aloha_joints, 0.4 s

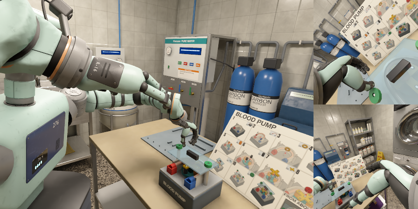R joints 79 98 -15 134 -102 78 -89, 374 -154 438, 22 80 -56, 96 -29 -4, 81, tips 13 -10 103, 18 89 104, 3 90 105. L joints 82 57 -58 108 102 -132 144, 544 201 162, -1 0 -100, -82 -57 0, 29, tips 11 -20 104, 20 -61 105, 5 -62 105. Torso joints 227. Base. Camera 402 -474 516, 1 96 -28, 100 0 5
[1.428, 0.992, -1.018, 1.891, 1.788, -2.306, 2.517, 0.36, 0.011, -0.020, 0.104, 0.020, -0.061, 0.105, 0.005, -0.062, 0.105, 1.383, 1.703, -0.255, 2.340, -1.775, 1.353, -1.556, 1.00, 0.013, -0.010, 0.103, 0.018, 0.089, 0.104, 0.003, 0.090, 0.105, 0.227, 0.000, 0.000, 0.000]

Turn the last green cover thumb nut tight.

[1.475, 1.006, -1.074, 1.997, 1.875, -2.359, 2.671, 0.39, 0.013, -0.017, 0.104, 0.020, -0.061, 0.105, 0.005, -0.062, 0.105, 1.396, 1.700, -0.257, 2.340, -1.775, 1.363, -1.556, 1.00, 0.013, -0.010, 0.103, 0.018, 0.089, 0.104, 0.003, 0.090, 0.105, 0.226, 0.000, 0.000, 0.000]
